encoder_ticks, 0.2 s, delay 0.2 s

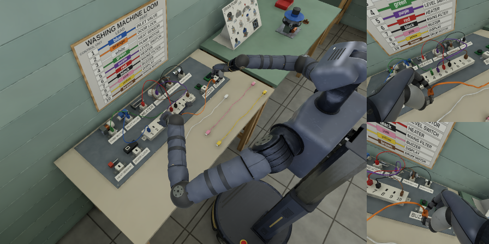R joints 58 38 -69 93 40 -59 62, 627 -133 161, 3 22 -97, 100 -1 3, 5, tips 15 33 124, 16 60 125, 6 45 63, -11 42 56, -22 42 50. L joints 35 57 -46 107 50 -55 56, 549 241 157, -2 -37 -93, -99 -11 6, 5, tips 12 -32 125, 16 -60 126, 7 -45 62, -10 -43 56, -22 -42 50. Torso joints 784. Base. Camera -22 711 1194, 43 -40 -81, -66 -75 3
2706,2485,1266,3109,2501,1377,2752,5,15,33,124,16,60,125,6,45,63,-11,42,56,-22,42,50,2444,2696,1530,3265,2621,1418,2682,5,12,-32,125,16,-60,126,7,-45,62,-10,-43,56,-22,-42,50,784,0,0,2048

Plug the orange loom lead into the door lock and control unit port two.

2706,2485,1266,3109,2501,1377,2751,0,17,51,118,19,42,119,6,44,63,-11,43,56,-22,41,51,2445,2695,1530,3265,2621,1417,2682,0,15,-43,122,18,-49,123,6,-45,62,-10,-43,56,-22,-41,51,784,0,0,2048
